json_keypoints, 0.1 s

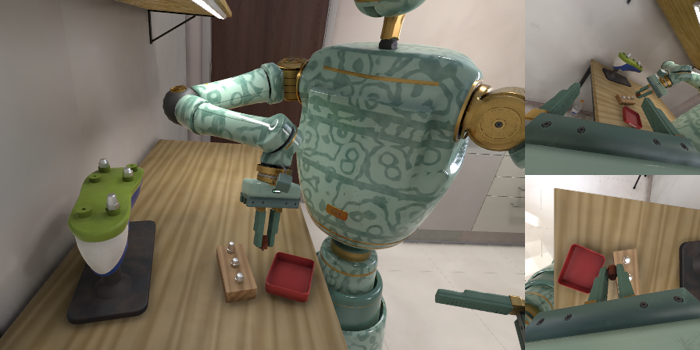R 382 -38 123, 26 16 -95, 88 -45 16, 17. L 457 302 202, 39 -91 -15, -81 -42 40, 110. Base. Camera 780 278 497, -70 -59 -41, -67 74 8
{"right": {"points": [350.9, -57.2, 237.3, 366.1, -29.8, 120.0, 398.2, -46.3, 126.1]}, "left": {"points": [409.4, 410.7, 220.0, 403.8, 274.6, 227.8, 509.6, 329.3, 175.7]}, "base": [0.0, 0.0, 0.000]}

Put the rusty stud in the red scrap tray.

{"right": {"points": [327.4, -18.1, 199.4, 329.5, -3.7, 79.9, 345.3, -16.0, 80.4]}, "left": {"points": [409.4, 411.0, 219.7, 403.9, 274.9, 227.7, 509.7, 329.6, 175.6]}}
